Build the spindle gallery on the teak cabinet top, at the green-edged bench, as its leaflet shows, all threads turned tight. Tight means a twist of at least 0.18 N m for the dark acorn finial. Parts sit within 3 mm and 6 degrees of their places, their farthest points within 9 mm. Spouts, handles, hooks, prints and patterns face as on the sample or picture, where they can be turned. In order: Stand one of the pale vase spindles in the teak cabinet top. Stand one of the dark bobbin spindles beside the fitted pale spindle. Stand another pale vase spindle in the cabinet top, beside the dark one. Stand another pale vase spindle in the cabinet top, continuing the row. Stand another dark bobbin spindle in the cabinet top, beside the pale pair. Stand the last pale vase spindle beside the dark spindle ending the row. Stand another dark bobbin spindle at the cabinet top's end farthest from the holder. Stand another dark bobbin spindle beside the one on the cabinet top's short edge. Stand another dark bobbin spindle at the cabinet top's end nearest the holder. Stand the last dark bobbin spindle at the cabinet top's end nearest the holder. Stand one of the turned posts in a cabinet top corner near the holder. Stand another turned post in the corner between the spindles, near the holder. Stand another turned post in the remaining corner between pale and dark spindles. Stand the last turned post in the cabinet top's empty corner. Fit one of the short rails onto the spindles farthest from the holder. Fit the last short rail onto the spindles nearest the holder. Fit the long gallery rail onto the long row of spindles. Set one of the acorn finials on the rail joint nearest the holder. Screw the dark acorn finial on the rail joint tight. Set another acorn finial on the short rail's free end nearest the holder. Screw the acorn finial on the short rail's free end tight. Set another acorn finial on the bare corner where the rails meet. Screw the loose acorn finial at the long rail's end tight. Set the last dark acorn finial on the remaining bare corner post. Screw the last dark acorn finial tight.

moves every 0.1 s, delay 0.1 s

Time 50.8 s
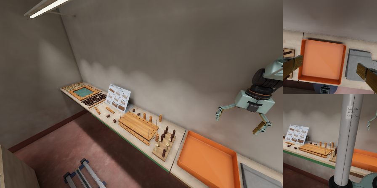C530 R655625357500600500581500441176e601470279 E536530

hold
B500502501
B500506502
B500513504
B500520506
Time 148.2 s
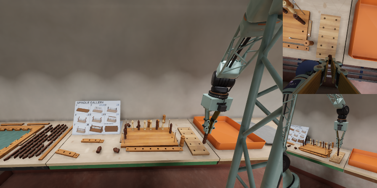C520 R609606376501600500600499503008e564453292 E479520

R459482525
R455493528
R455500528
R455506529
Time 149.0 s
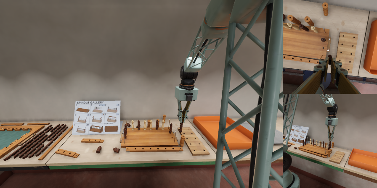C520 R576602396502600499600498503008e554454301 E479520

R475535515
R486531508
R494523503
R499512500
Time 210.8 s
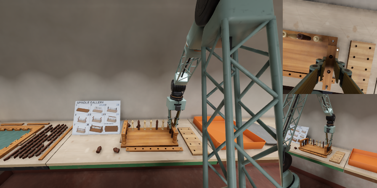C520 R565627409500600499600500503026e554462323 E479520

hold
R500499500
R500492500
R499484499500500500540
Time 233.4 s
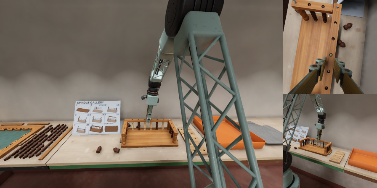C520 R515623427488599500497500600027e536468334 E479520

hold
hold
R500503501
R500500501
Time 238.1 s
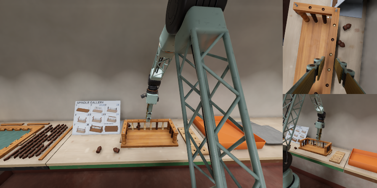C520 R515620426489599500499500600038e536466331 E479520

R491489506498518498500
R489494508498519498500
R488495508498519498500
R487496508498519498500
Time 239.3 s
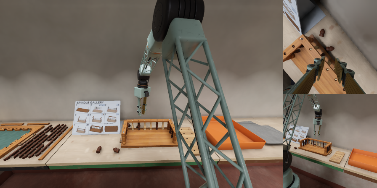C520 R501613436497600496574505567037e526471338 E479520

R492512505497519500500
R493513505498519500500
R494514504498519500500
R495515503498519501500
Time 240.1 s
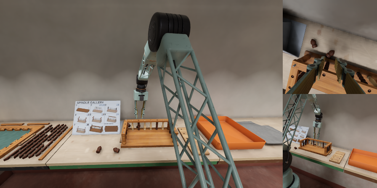C520 R495624439493599491598508517037e524478349 E479520

R499515501498519501500
R499515501498519502500
R499516501498519502500
R499515500498519502500
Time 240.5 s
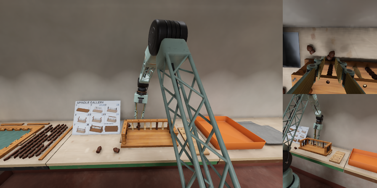C520 R495630439490599489599509492037e524481353 E479520

R499514500498519502500
R499514501499518502500
R499514500499516502500
R500511500499513502500
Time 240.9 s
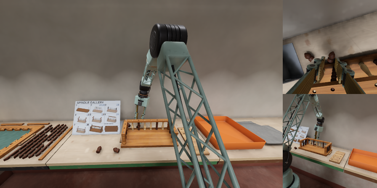C520 R494637440484598490591511461037e526483356 E479520

R501507501499509501500
R500503500
R499501499500501500500
hold
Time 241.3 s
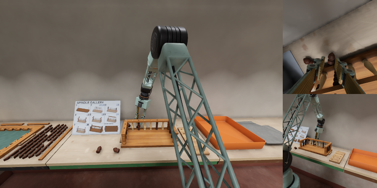C520 R494641440481598491585512448037e527484357 E479520

hold
R500505500
R501510500501499500500
R501514500
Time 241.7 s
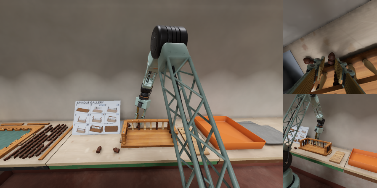C520 R494641440481598491585512448037e527484357 E479520

R500515500500499500500
R500514501
R500512501500500500463
R500507499
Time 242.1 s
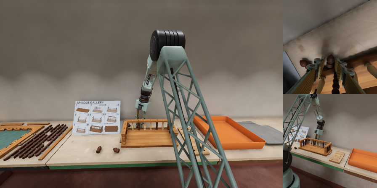C520 R494647440481598491585512449037e526487360 E479520

R500504499
hold
hold
hold
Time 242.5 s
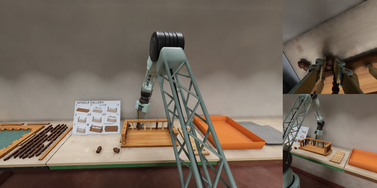C520 R494649440481598491585512449028e526487361 E479520

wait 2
R500494501501499500500
R500487501502497499500
R501480500504493497500
R501479500507489495500
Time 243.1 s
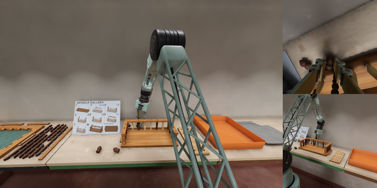C520 R494646440482598493587513452028e526486359 E479520

R503477499509486495500
R505477499510485495500
R507476499510485495500
R508477499510485496500
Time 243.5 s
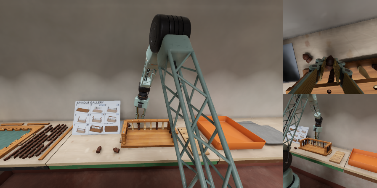C520 R496637440488599501595512470028e525479349 E479520

R510478499511485497500
R513479499511485497500
R515480498511486498500
R516482498511486499500
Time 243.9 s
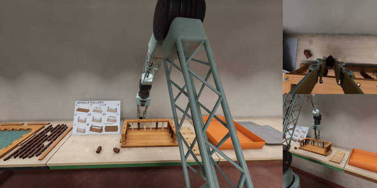C520 R500628439491598515599510494028e527470337 E479520

R517484497511485500500
R519485497511485500500
R520487498510486500500
R518489497509487501500
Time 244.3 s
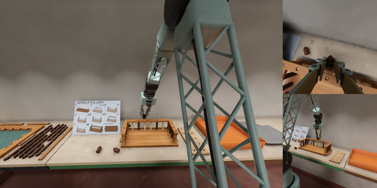C520 R508620438485594530598509520028e533464326 E479520

R517492498508489501500
R516494498507490502500
R515495498507490502500
R515495497506490502500
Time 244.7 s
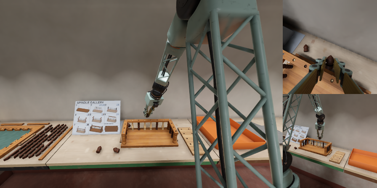C520 R515617437478590538593508536028e540460319 E479520

R515495498506491502500
R515496498506490502500
R515497498507490503500
R517496497507490504500
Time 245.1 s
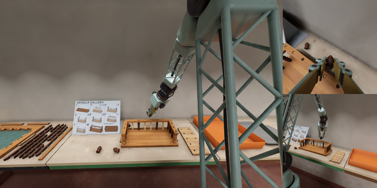C520 R522615436469585542586507550028e545459317 E479520

R518497497507489504500
R520497497508487505500
R522498497509485506500
R524498497509485507500
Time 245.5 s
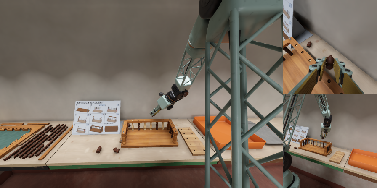C520 R530613435456578545576505565028e553460318 E479520

R524498497508485508500
R524498497508485509500
R524498497507485509500
R524498497507484510500
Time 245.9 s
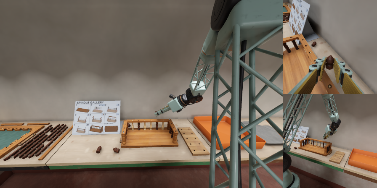C520 R540612433438566543560504580028e566464325 E479520

R524498496506484510500
R524499496506484511500
R524498495505484511500
R524499496504485512500
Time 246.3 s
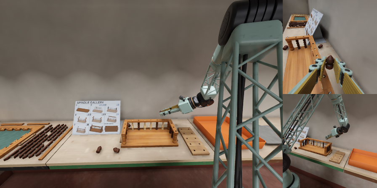C520 R550611432422553533540502592028e582473335 E479520

R524499496504485512500
R524501496503484512500
R523501495502484512500
R522504496501485513500
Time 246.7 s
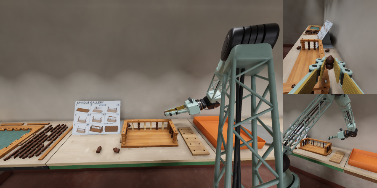C520 R561610430409539517519502598028e597486347 E479520

R520508496501486512500
R514511497500488510500
R506511498500491508500
R501509499
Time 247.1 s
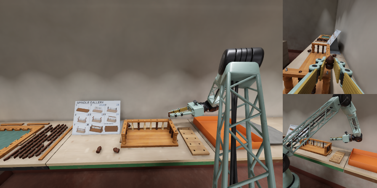C520 R568613429403525500500502600028e608502360 E479520

hold
hold
R499500500500500499500
hold
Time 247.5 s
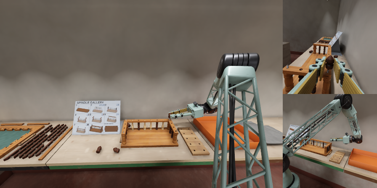C520 R568614428402522498498502600028e610507364 E479520

R500500500500499500500
R500501500
R500506500
R500510499
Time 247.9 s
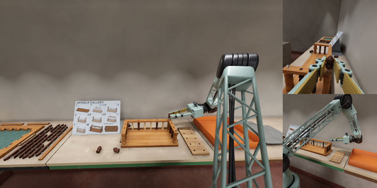C520 R568615428403522497497502600028e610507364 E479520

R500511499
R500508499
hold
R500501500
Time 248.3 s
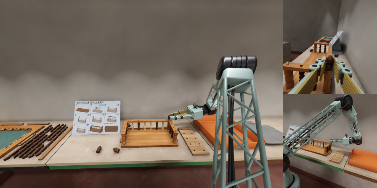C520 R568618428402522497497502600028e611510365 E479520

hold
hold
R500502500
R500504500
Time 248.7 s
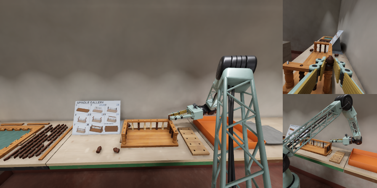C520 R568619428403522497497502600028e611510365 E479520

hold
R500502501500500500518
hold
hold
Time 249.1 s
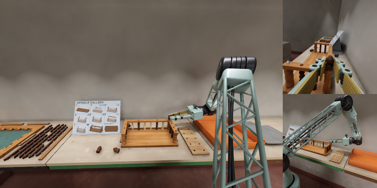C520 R568619428402521497497502600031e612511366 E479520

hold
R500499500500500499500
R500499500500499497500
R499499500500498494500
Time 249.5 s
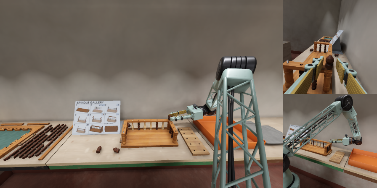C520 R568619428403522497497502600046e611510366 E479520

R498499499500497490500
R498499499501497486500
R498498500502496483500
R498498500502495482500
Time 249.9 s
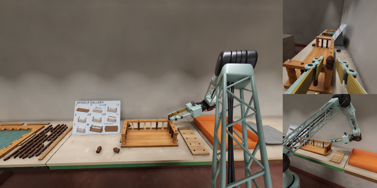C520 R568619428407537493493502600046e607504363 E479520

R498498500502495482500
R498498499502495482500
R497498499503495481500
R497498500503496481500
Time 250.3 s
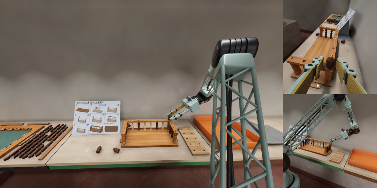C520 R567618428420559488486501599046e596494357 E479520

R498497500503496482500
R499499500504495482500
R498500500504495482500
R497499500504495481500
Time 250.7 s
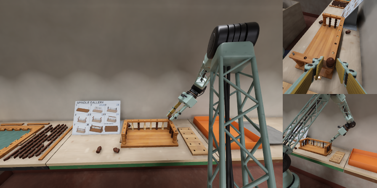C520 R566618428438577487480501598046e584484351 E479520

R498501500504495481500
R498501499505495482500
R498501500505495482500
R498500500505495482500
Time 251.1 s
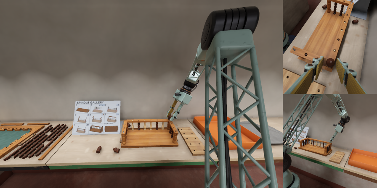C520 R565618428460591489473500596046e572476344 E479520

R498500500506496482500
R498501500506496483500
R498501500506495483500
R498501501505495484500
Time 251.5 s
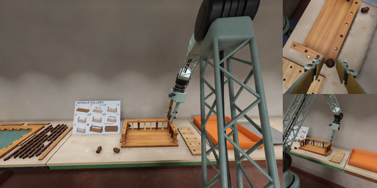C520 R564619428484599495467500594046e561470337 E479520

R498499499504497488500
R499500500503498492460
R500501500502499496460
R500502500501500499460
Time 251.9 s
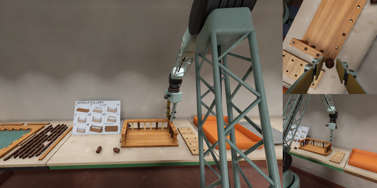C520 R564618428500600500463500593046e554467332 E479520

R500501500500500500460
R500500500
hold
hold
hold
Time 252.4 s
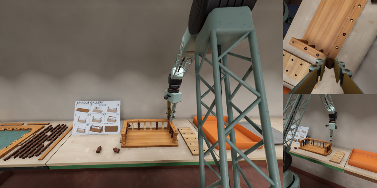C520 R564619428500600500463500593027e553466332 E479520

hold
R500500500500517500500
R500500500500534500500
R500500500500542500500
R500500500499542500500
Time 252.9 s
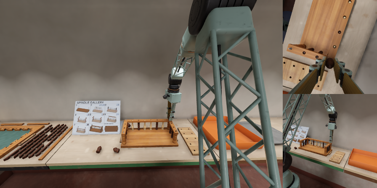C520 R564619428500600500486500599027e553466332 E479520

R500500500500542500500
R500500500500542500500
R500500500500542500500
R500500500500541500500
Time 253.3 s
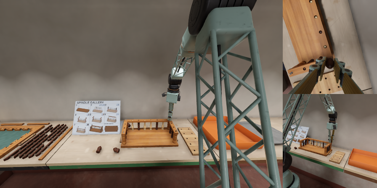C520 R564619428500600500547500588027e553466332 E479520

R500500500500541501500
R500500501500542500500
R500500501500542500500
R500500501500542500500
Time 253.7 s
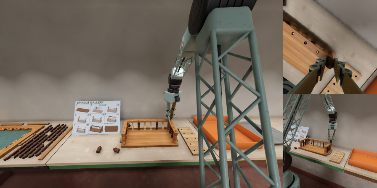C520 R564619428500600500589500545027e553466332 E479520

R500500501500542500500
R500500501500542500500
R500500501500542500500
R500500501500541500500
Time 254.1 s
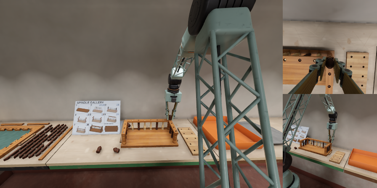C520 R564619428500600500599500484027e553467332 E479520

R500500501500541500500
R500499501500542500500
R500499501500542500500
R500499500500542500500
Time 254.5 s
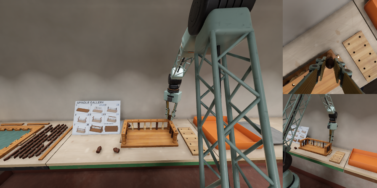C520 R564619428500600499577500436027e553467332 E479520

R500499500500542500500
R500499500500542500500
R500499500500541500500
R500499500500541500500
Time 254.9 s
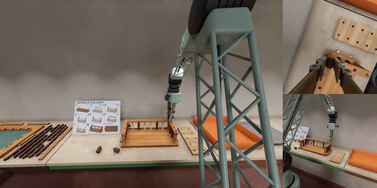C520 R564619428500600500517500402027e553467332 E479520

R500499500500542500500
R500499500500542500500
R500499500500542500500
R500499500500542500500
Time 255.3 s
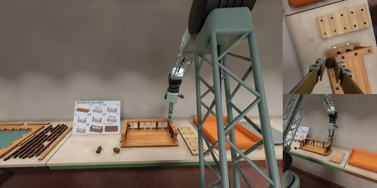C520 R564619428500600500457500410027e553466332 E479520

R500499500500541500500
R500499500500541500500
R500499500500542500500
R500499500500540500513
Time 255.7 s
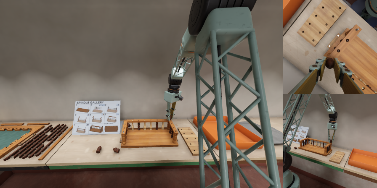C520 R564619428500600500413500451027e553466332 E479520

R500499500500526500500
R499499500500512500500
hold
hold
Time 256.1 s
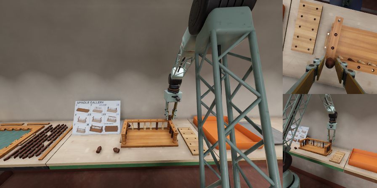C520 R564619428500600500401500488040e553466332 E479520

R500500500500500500500
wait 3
R500500500500483500500
R500500500500466500500
R500500500500458500500
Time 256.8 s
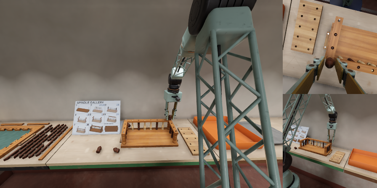C520 R564619428500600500402500481040e553466332 E479520

R500501500500458500500
R500500500500459500500
R500500500500459500500
R500500500500459500500
